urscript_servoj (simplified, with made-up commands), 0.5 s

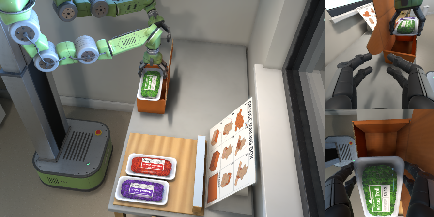R joints -27 15 60 25 44 -122 69, 546 48 930, -1 3 -100, 100 1 -1, 106, tips 19 -63 147, 18 59 147, -18 60 147, -18 -63 147. L joints 38 -1 68 18 103 -115 17, 566 287 965, 46 -78 -42, -89 -41 -21, 34, tips 19 25 146, 18 -25 147, -18 -25 147, -18 25 146. Torso joints 755. Base. Camera 751 -1210 2104, -8 66 -75, 99 13 1
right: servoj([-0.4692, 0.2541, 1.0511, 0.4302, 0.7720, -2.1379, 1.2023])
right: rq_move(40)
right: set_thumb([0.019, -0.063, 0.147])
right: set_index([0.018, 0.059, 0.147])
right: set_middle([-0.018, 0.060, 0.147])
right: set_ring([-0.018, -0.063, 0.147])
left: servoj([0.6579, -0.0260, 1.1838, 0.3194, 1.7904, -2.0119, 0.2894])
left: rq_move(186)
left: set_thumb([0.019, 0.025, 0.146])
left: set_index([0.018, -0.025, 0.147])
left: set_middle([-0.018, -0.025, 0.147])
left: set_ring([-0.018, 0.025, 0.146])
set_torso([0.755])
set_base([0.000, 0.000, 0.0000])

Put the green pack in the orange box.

right: servoj([-0.4576, 0.2733, 0.9891, 0.4543, 0.8677, -1.9652, 1.1121])
right: rq_move(70)
right: set_thumb([0.018, -0.042, 0.149])
right: set_index([0.019, 0.027, 0.148])
right: set_middle([-0.017, 0.027, 0.148])
right: set_ring([-0.017, -0.027, 0.148])
left: servoj([0.6561, -0.0326, 1.1890, 0.3230, 1.7907, -2.0109, 0.2901])
left: set_index([0.018, -0.025, 0.146])
set_base([0.000, 0.000, -0.0003])
